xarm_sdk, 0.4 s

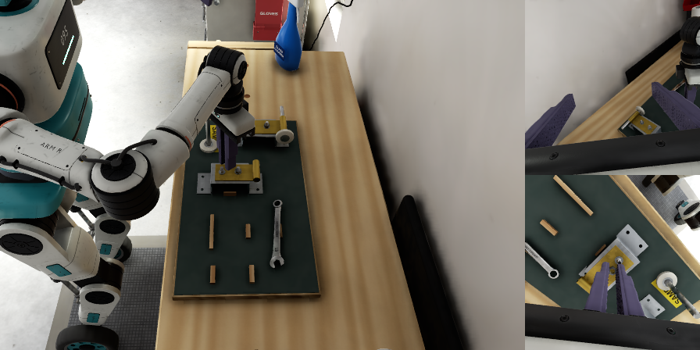R 473 -134 984, 1 0 -100, -58 82 -1, 12. L 476 154 1257, 76 -55 -34, -62 -77 -15, 128. Base. Camera 466 -831 1747, 8 65 -76, 100 -6 5
right.set_servo_cartesian([472.8, -133.8, 984.3, -179.7, 0.1, -144.7])
right.set_gripper_position(81)
left.set_servo_cartesian([476.2, 153.9, 1256.6, -156.3, -68.3, -61.1])
left.set_gripper_position(850)
base.move(0.0, 0.0, 0.0)

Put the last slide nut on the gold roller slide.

right.set_servo_cartesian([460.5, -130.0, 974.0, -179.8, -0.2, -128.7])
right.set_gripper_position(58)
left.set_servo_cartesian([476.2, 153.8, 1256.2, -156.3, -68.3, -61.1])
base.move(0.1, 0.0, 0.0)
